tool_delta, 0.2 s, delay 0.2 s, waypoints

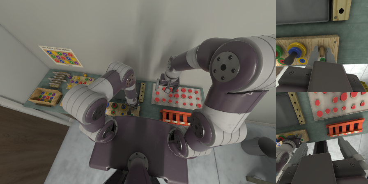R 168 551 317, 0 100 0, 99 0 -16, 94. L -42 811 289, 0 100 -1, 92 0 -39, 24. Base. Camera 870, 0 88 48, 100 0 0

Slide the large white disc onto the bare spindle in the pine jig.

R500500500 L500500490500501500500 B500501500
